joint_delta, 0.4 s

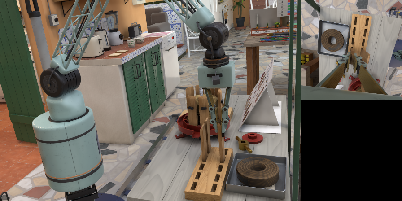R joints 46 36 105 0 39 -96, 553 -542 181, 1 -1 -100, -76 65 -1, 11. Torso joints 42. Base. Camera 13 -1497 690, 27 91 -33, 94 -32 -13

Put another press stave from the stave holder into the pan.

R479481477555571589489
